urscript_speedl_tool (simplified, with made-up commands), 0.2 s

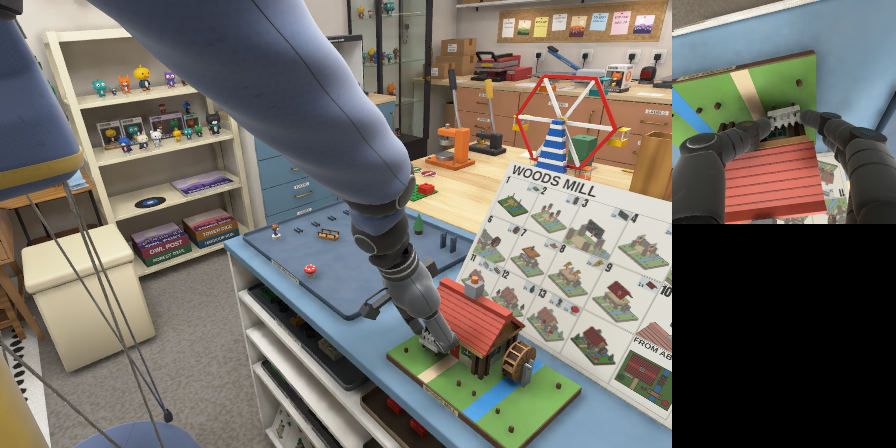R 134 487 576, 35 91 24, -38 -10 92, 49, tips 0 -27 176, 15 28 178, -15 62 181. Camera 544, -3 43 90, 100 7 0

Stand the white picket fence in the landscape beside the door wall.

speedl(in_tool([0.007, -0.002, -0.005, -0.06, -0.05, 0.17]), a=5)
rq_move(198)
set_thumb([0.000, 0.000, 0.000])
set_index([0.000, 0.000, 0.000])
set_middle([0.000, 0.000, 0.000])
